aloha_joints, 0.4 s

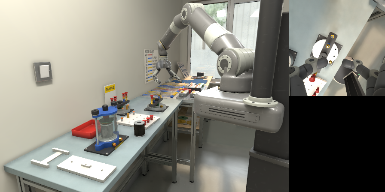R joints 26 46 -2 70 -21 72 89, 670 -329 1043, 3 -6 -100, -72 -70 2, 34, tips 0 -34 158, 30 124 158, 0 23 160, -30 124 157. Torso joints 827. Base. Camera -173 772 1257, 67 -71 -22, -73 -69 -3
[0.456, 0.802, -0.039, 1.217, -0.361, 1.252, 1.546, 0.22, 0.000, -0.034, 0.158, 0.030, 0.124, 0.158, 0.000, 0.023, 0.160, -0.030, 0.124, 0.157, 0.827, 0.000, 0.000, 0.000]

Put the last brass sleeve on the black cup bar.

[0.493, 0.725, -0.009, 1.395, -0.328, 1.058, 1.483, 0.16, 0.000, -0.027, 0.158, 0.030, 0.124, 0.158, 0.000, 0.021, 0.160, -0.030, 0.124, 0.157, 0.827, 0.000, 0.000, 0.000]
